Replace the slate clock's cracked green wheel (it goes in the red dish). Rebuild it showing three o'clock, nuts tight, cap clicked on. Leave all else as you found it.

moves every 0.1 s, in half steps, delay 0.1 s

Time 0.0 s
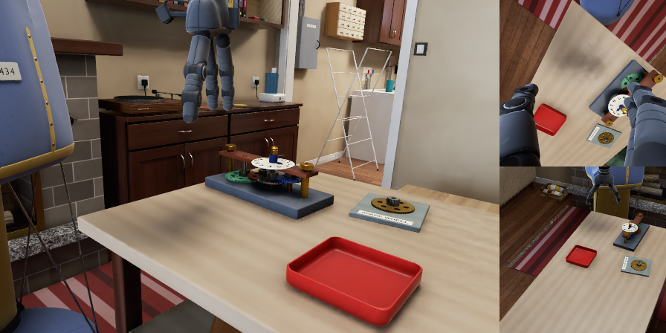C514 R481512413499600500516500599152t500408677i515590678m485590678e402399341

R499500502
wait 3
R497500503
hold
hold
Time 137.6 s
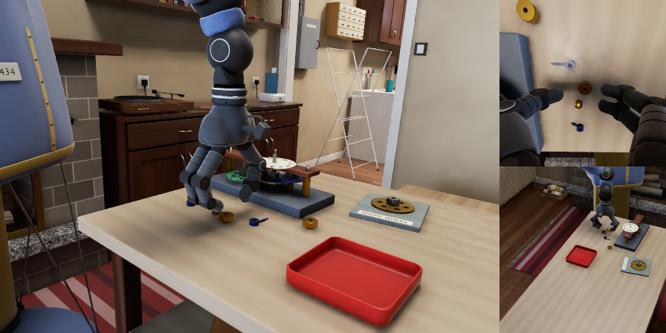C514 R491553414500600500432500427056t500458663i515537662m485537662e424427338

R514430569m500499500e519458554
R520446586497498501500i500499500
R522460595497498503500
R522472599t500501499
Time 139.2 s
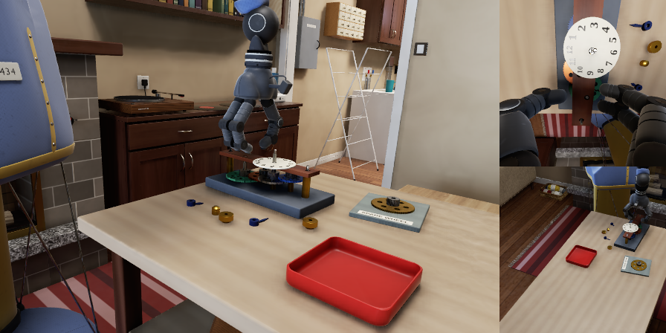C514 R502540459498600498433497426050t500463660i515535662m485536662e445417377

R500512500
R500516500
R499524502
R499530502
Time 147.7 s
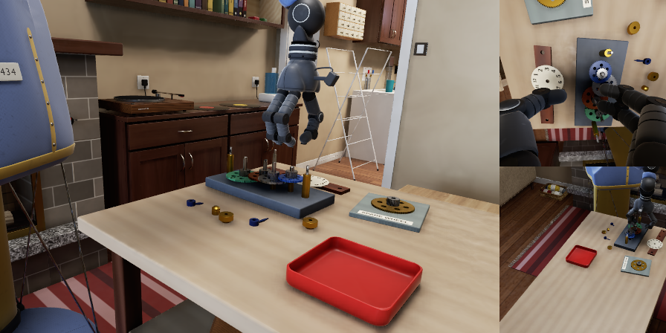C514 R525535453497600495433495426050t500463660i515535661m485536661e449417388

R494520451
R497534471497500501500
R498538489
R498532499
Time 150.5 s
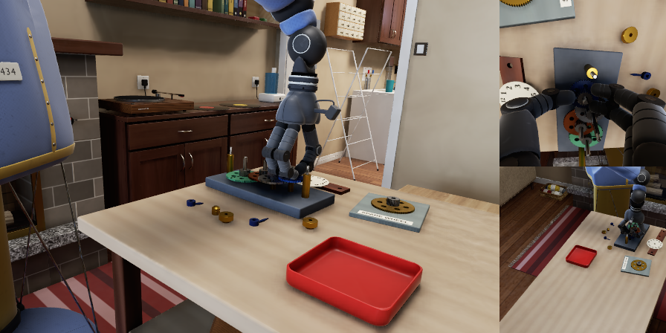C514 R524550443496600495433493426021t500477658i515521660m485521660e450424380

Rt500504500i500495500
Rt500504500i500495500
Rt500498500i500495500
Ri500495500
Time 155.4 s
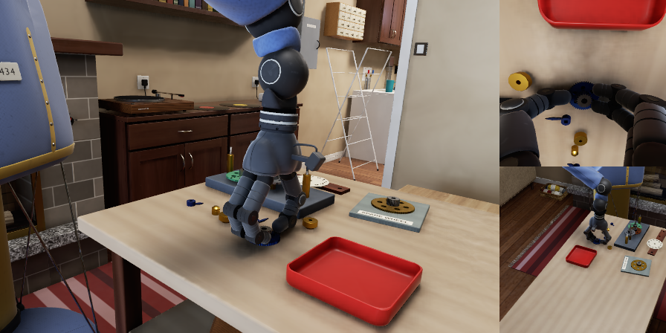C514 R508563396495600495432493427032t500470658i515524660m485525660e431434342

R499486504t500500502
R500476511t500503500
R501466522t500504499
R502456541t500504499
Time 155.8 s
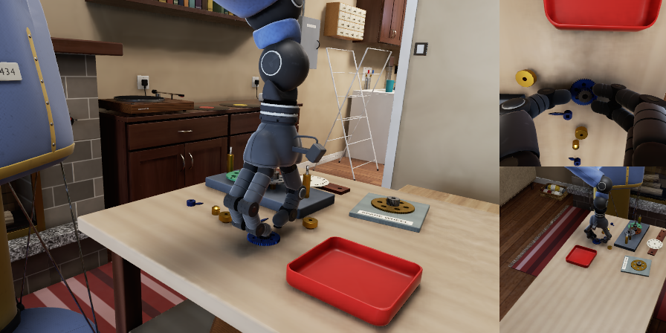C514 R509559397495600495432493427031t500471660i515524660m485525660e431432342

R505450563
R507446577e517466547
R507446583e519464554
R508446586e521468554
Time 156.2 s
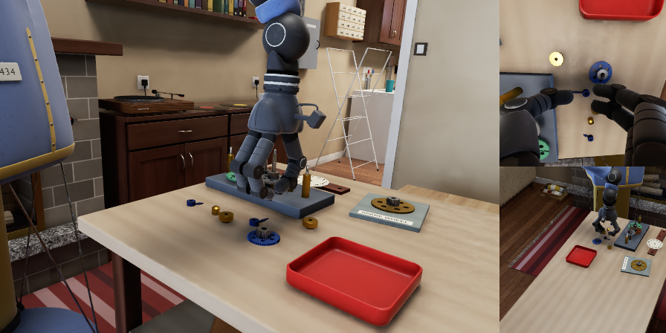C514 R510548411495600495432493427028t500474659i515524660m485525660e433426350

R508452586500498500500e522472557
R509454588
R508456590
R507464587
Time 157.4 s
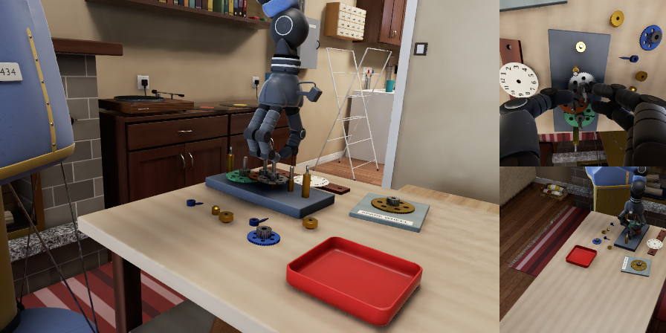C514 R514543445495600495433493426028t500474659i515524660m485525660e447422375

hold
hold
hold
R499510502
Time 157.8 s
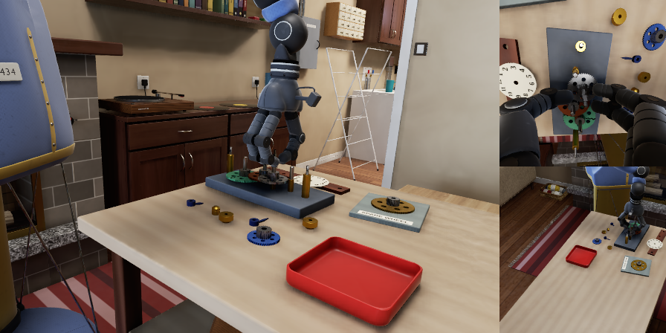C514 R514545445495600495433493426028t500474659i515524660m485525660e447423374

R499520502
R497528501
R497528501
R499522502
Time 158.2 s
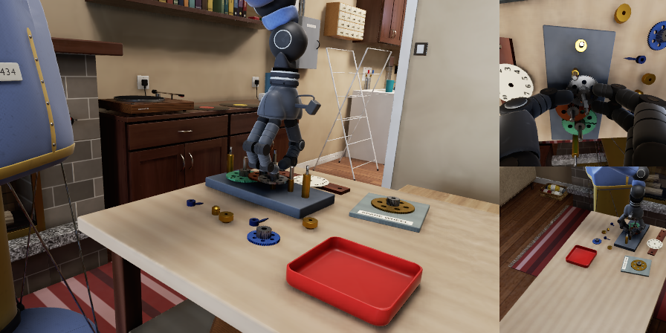C514 R514549445495600495433493426028t500474659i515524660m485525660e448426374

R499514504
R497508503
hold
hold
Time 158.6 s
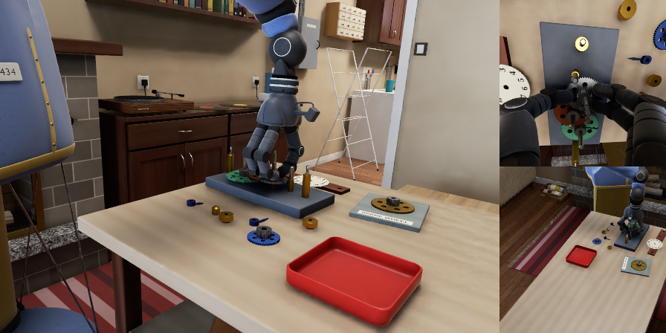C514 R514552445495600495433493426028t500474659i515524660m485525660e449428374

R499500502
Rt500504500i500496500m500495500
Ri500495500
Rt500504500i500495500m500495500
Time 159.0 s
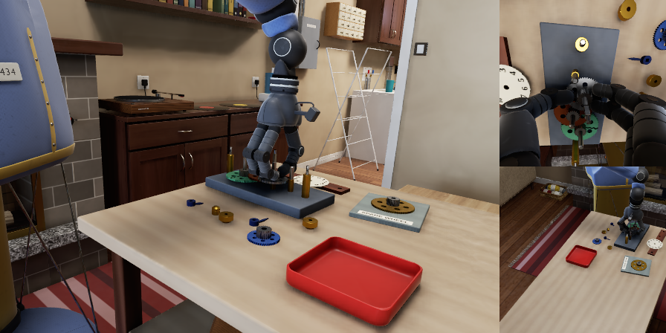C514 R514552445495600495433493426025t500476659i515523660m485523660e449428374

Rt500503500i500495500m500495500
Rt500503500i500495500m500495500
Rt500503500i500495500m500500499
Rt500504500i500495500m500501499
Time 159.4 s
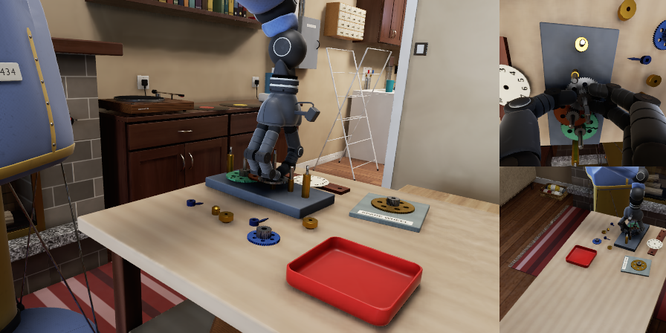C514 R514552445495600495433493426016t500479659i515517660m485518661e449428374

Rt500499500i500495500
Ri500495500
Ri500495500
Ri500494500
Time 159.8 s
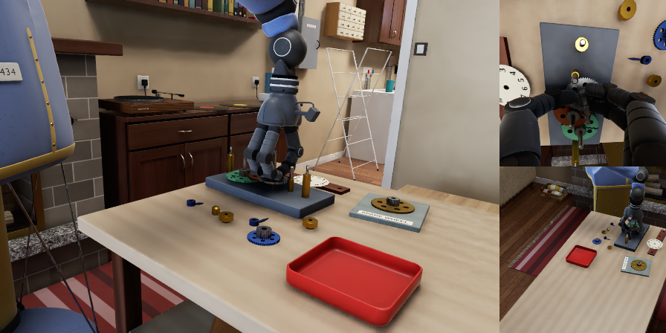C514 R514552445495600495433493426014t500480659i515512660m485520660e449428374

Rt500504498i500498498m500498499
Rt500507497i500497497m500495498
Rt500508496i500496496m500494497
Rt500505498i500496498m500495498
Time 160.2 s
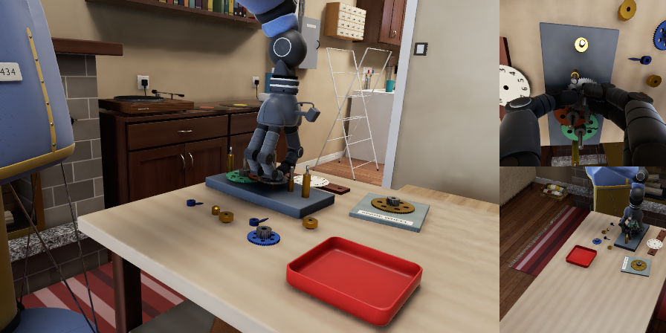C514 R514552445495600495433493426009t500482658i515509660m485519660e449428374

R497492503t500505498
R497480503i500496498m500494498
R497466503t500506497m500493497
R499454504t500507496i500495497e486470504
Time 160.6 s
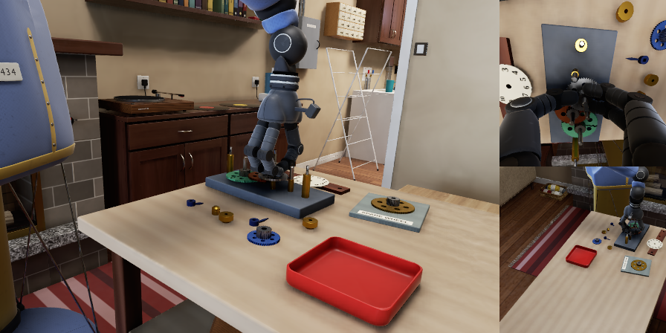C514 R514549445495600495433493426009t500482658i515509659m485518660e449427374

R499442504m500493497e483462507
R497436503t500508497i500495498m500492497e481462506
R497442501t500508496e481464506
R494452498t500507497i500497499e479456512
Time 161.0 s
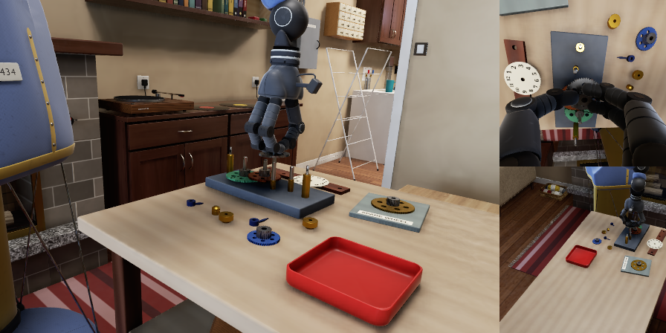C514 R514537445496600495433493426008t500483658i515508659m485519660e445420374

R479472486t500505498i500498500m500493497e470454500
R460492475t500506497i500497499m500492496e467470473
R440514460t500507496e467494444
R425532448500502500500t500508496i500496498m500491496e464508428
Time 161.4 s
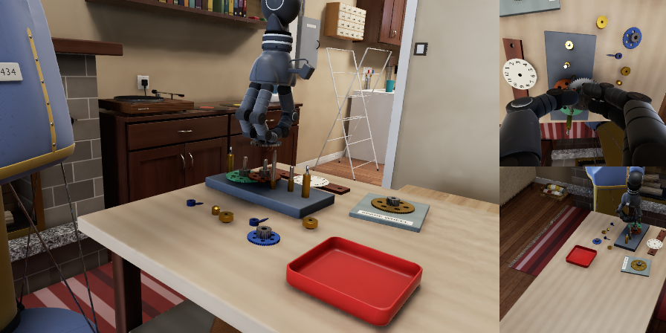C514 R508532441496600495433493426008t500483658i515508660m485519660e439411373

R420542444e463514425
R421544448t500509496i500495498m500490496e465524424
R423546449e471538422
R425548448499502502500
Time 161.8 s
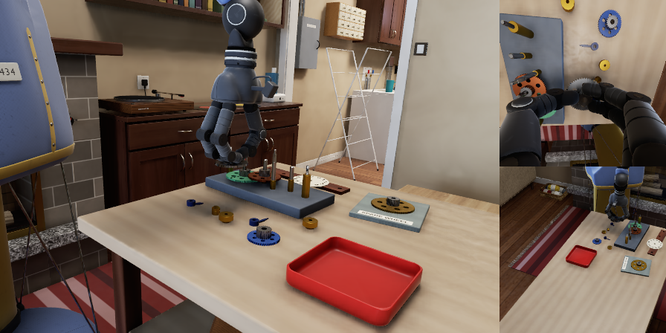C514 R492540430496600495433494426007t500483659i515507660m485519660e431415356

R424552450
R426554451
R431552454
R438550459e467526450
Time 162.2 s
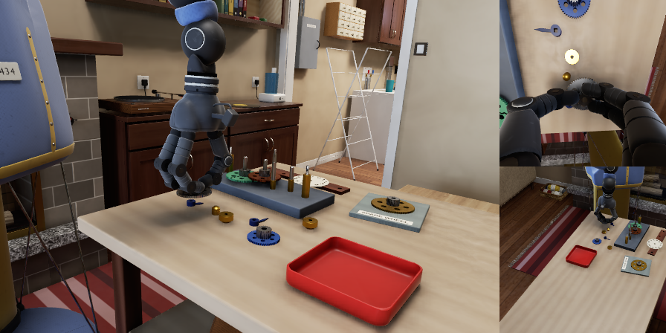C514 R474553417496600495432493427007t500483659i515507660m485519661e424423340

R455542471e478520467
R474532484t500508495i500497499m500489495e488518479
R489524496e497512490
R496516501
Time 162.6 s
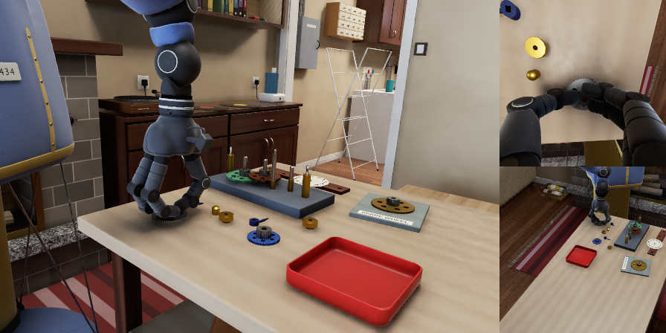C514 R466562411495600495432493427007t500483659i515507660m485519661e419429333

R499508502
R497506501500502500500
R497504501
hold
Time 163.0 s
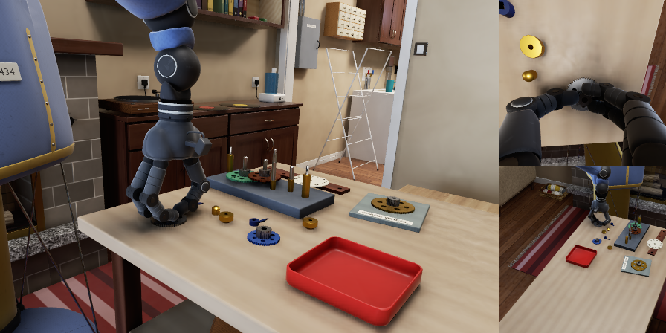C514 R465563411495600495432493427007t500483658i515507660m485519660e419430332

R499506502t500507497i500498499m500492496
Rt500502499i500499500m500497499
Rt500499500i500501500m500501500
R497504501t500498500i500502500m500502500
Rt500496500i500504500m500503500
Rt500495500i500505500m500504500
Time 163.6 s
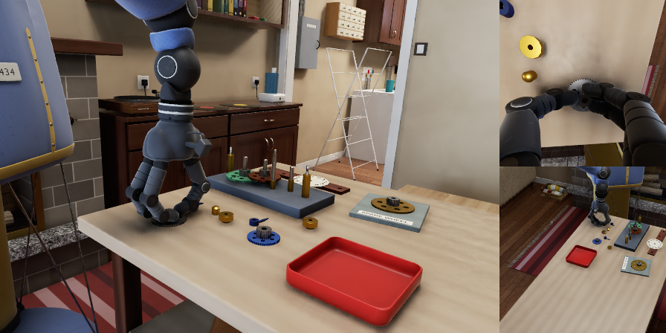C514 R465563411495600495432493427009t500482658i515508660m485520661e419430332

Rt500489502i500518500m500509500
Rt500488503i500515500m500505500
Rt500489502i500510500m500500499
Rt500492502
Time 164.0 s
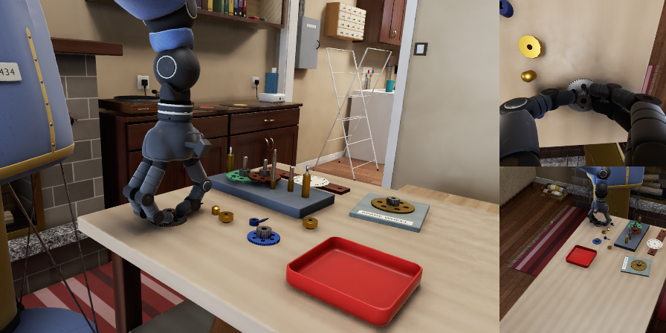C514 R465563411495600495431493427027t500475658i515522660m485527661e419430332

hold
Rm500499500
R499502502t500498502
R499494502
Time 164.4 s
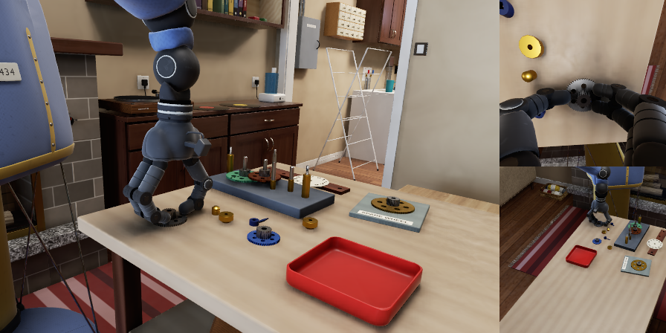C514 R465563411496600495431494427033t500469658i515524660m485525660e419430332

R501486504t500500502
R505474510t500504500
R515464518t500505499
R533458537t500504499
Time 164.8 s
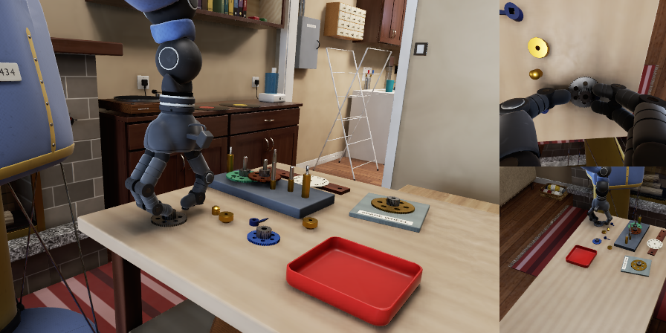C514 R467559412495600495431493427032t500470660i515524660m485525660e419428333

R550456556500498500500e532466554
R563460567e540466565
R568464571t500501500e545474569
R568468571
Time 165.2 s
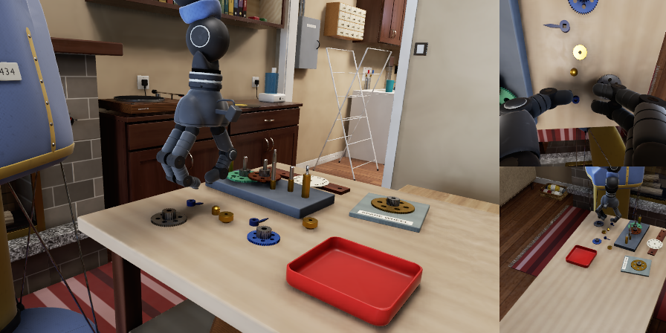C514 R479549424495600495432493427029t500473659i515524660m485525660e426422344

R568470573
R567474575500498500500
R569478575
R569484573e541492581
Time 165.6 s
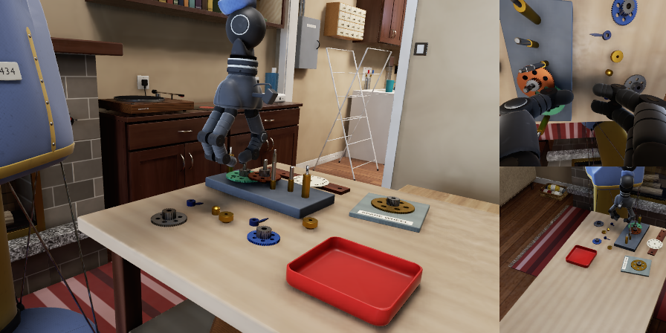C514 R494543440494600495433492426028t500474659i515524660m485525660e437419361

R566492570e538496579
R554502557
R538512541
R518524521501498496500
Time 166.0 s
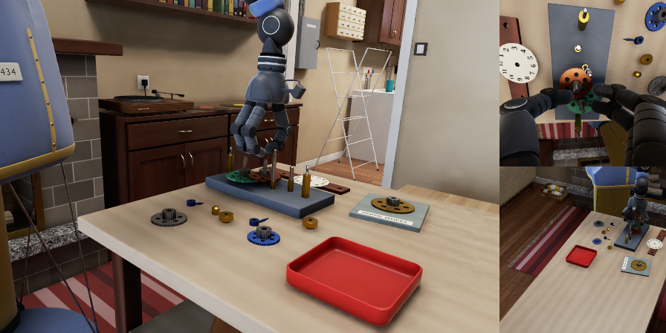C514 R508542454494600495433492426028t500474659i515524660m485525660e446418378

R504530508
R497518501
R497506501
hold
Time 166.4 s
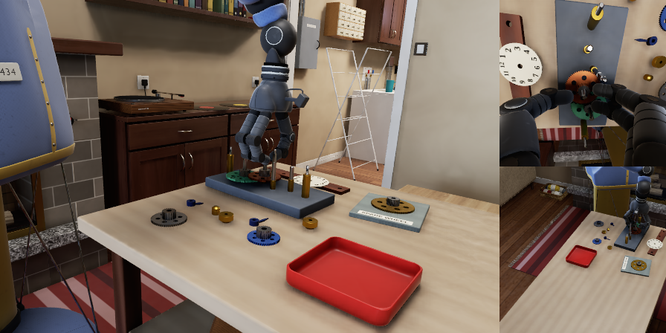C514 R510546456495600495433493426028t500474659i515524660m485525660e449422380

hold
R499510502
R500520500
R500528500
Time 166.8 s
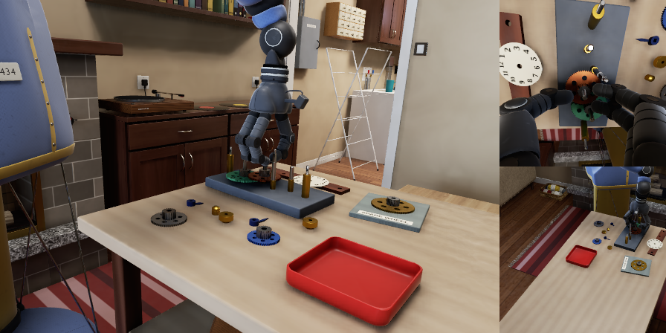C514 R510547456496600495433494426028t500474659i515524660m485525660e449422380

R497530501
R497524501
R499514502
hold
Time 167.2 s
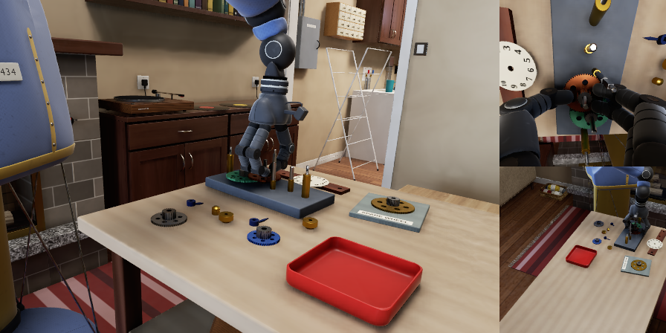C514 R510553455496600495433493426028t500474659i515524660m485525660e451426380

R497502503
hold
hold
Rt500504500i500496500m500496500
Rt500505500i500495500m500495500
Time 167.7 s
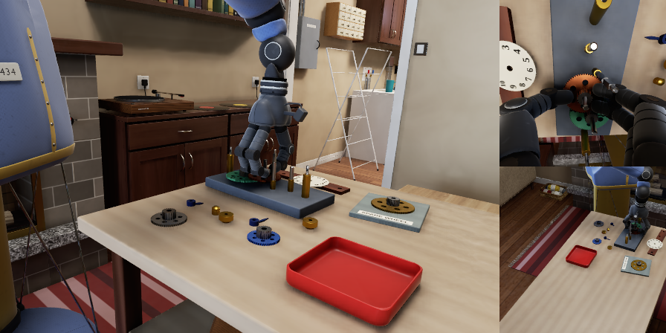C514 R510554456496600495433494426028t500474659i515524660m485525660e451426380

Ri500495500m500495500
Rt500503500i500495500m500495500
Rt500503500i500495500m500495500
Rt500503500i500495500m500501500
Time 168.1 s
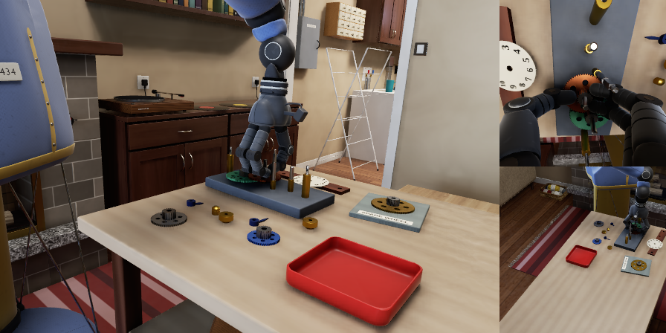C514 R510554455496600495433494426018t500479659i515519660m485520660e451426380

Rt500504500i500495500m500502500
Rt500499500i500495500
Ri500495500
Ri500494500
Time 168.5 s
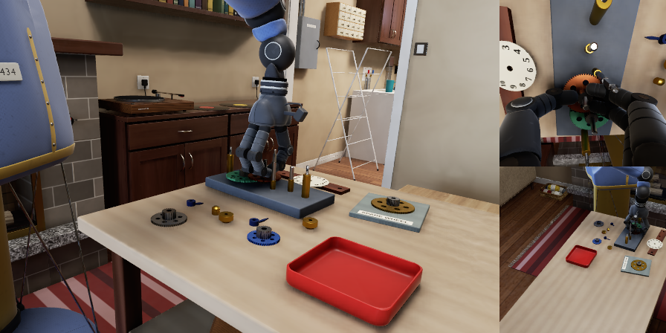C514 R510554456496600495433494426013t500481659i515514660m485520660e451426380

Ri500494500
Rt500503498i500498498m500498499
Rt500506497i500498497m500496498
Rt500508496i500496496m500494497
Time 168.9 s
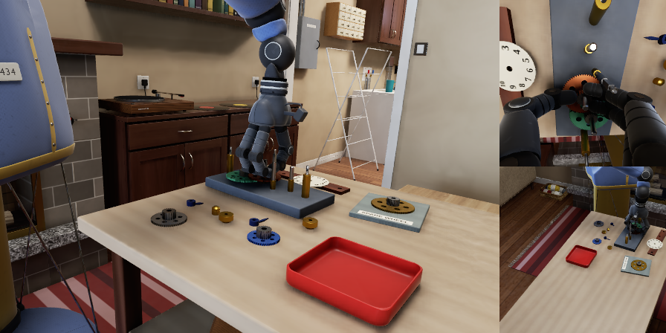C514 R510554455496600495433494426012t500480659i515509661m485520660e451426380

Rt500508497i500494497m500493498
R497492503t500507497i500494497m500493498
R497482503t500507497
R497468503t500508496m500492496
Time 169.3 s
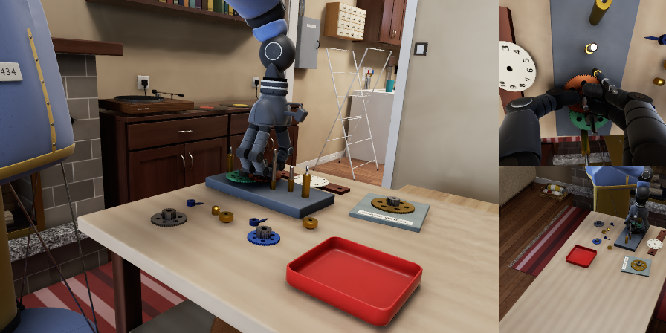C514 R510553455496600495433494426008t500483658i515508659m485519660e451426380

R497456503i500495498e487468508
R497444503
R497436503
R497436501
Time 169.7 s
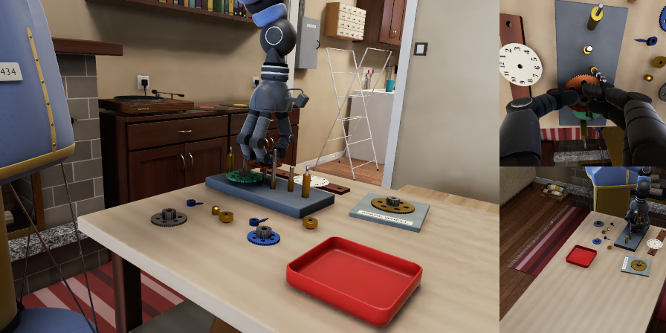C514 R510545456496600495433494426008t500483658i515508659m485519660e448420380

R497444497497504501500t500507497i500497499m500493497
R492460480498516499500t500506497
R483476464501528498500t500507497
R471494437503546499500t500508496i500496498m500492496
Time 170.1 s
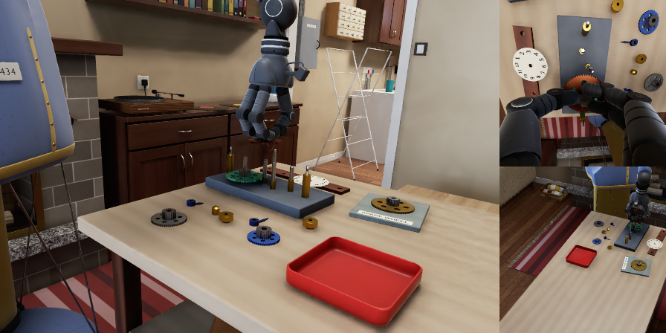C514 R509532454496600495429493430008t500483658i515508660m485519660e444414378

R464510417501562498500m500491496e459500424
R459524411500566500500t500509496i500495498e452494426
R461526414500566500500t500509495e455512418
R461534414502566501500e457532411
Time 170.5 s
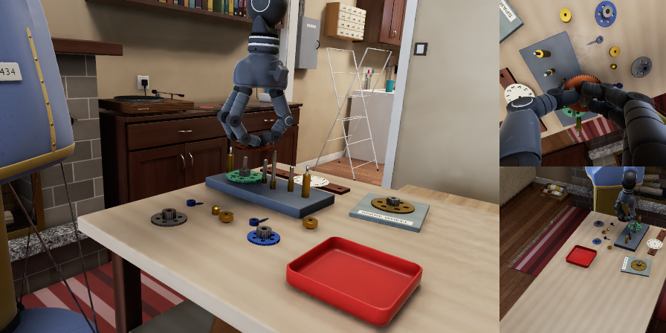C514 R502534437496600498406495465007t500483659i515508660m485519660e435415362

R461538414502566501500e456540410
R462540415500564500500e456544414
R462544416499564502500e454544420
R462548421501562503500e454546426
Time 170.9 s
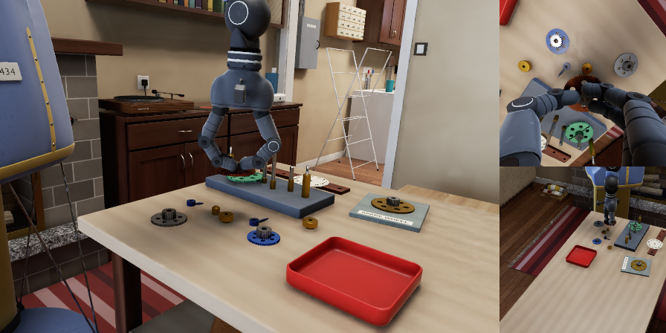C514 R494541420496600501401495509007t500484659i515507660m485519660e425424341

R464552423501558503500e453548430
R468554429499552502500
R474554442499544502500
R483548464499528502500
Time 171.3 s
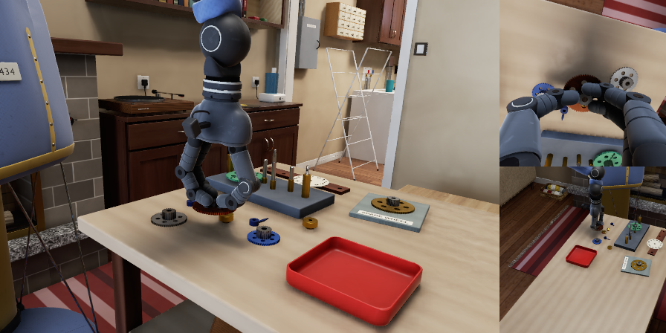C514 R485554400495600504418494557007t500484659i515507660m485519660e414434325

R491536484499514502500
R495524496
R497514501
R499508502
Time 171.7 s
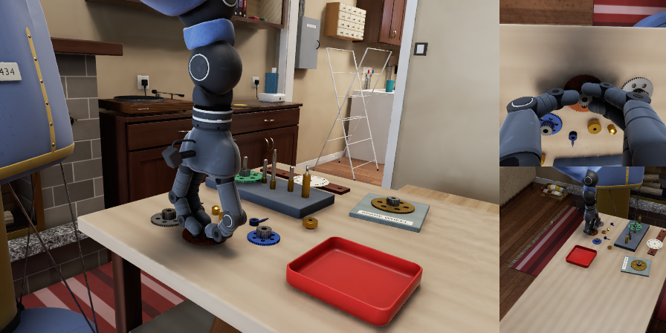C514 R483562394494600505427493568007t500484659i515507660m485519660e412441321

R497504501i500496498m500489495
hold
hold
Rt500506496i500497498m500492496
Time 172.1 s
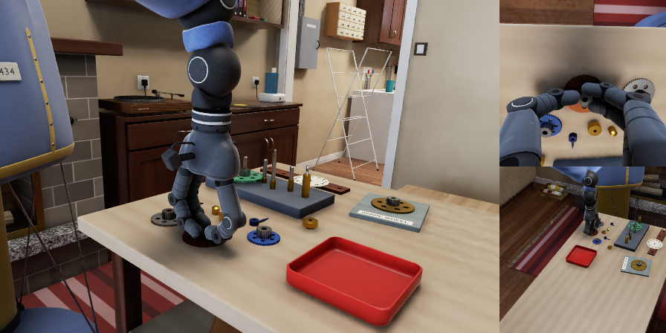C514 R483563394495600505427493568007t500483658i515508660m485519660e412441321

Rt500502499i500499500m500497499
Rt500499500i500501500m500501500
Rt500498500i500502500m500502500
Rt500497500i500504500m500504500
Rt500496500i500505500m500504500
Rt500489502i500518500m500509500
Rt500489502i500514500m500505500
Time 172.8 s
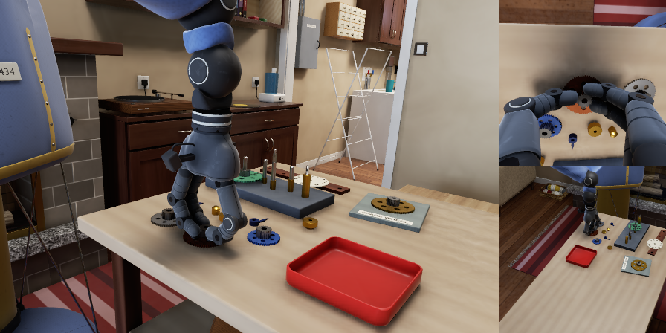C514 R483563394495600505427493568014t500481658i515511660m485523660e412441321

R499502502t500490502m500500499
Rt500493501
Rm500497500
hold
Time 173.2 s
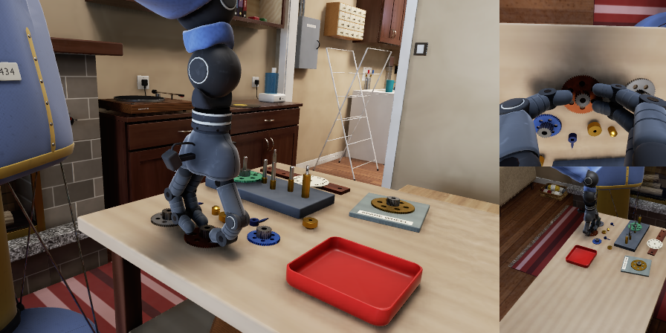C514 R483563394495600505427493568031t500472658i515525660m485526660e412441321

R499500502
R499494502t500498502
R499486504t500500502e494488500
R498472506500498500500t500504501e492478504
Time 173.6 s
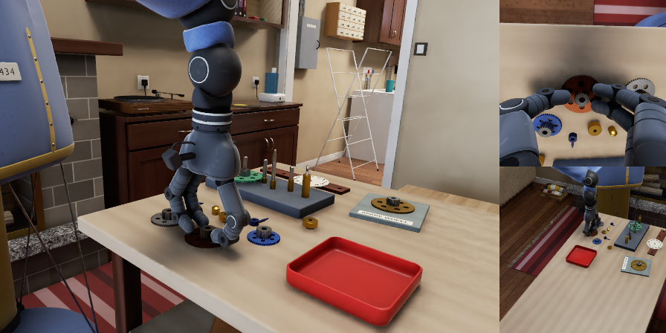C514 R483563394495600505427493568033t500469658i515525660m485525660e412441321

R500460513500492500500t500505499
R507452534499478497500
R513450560499462497500
R517454578498448499500e541452559
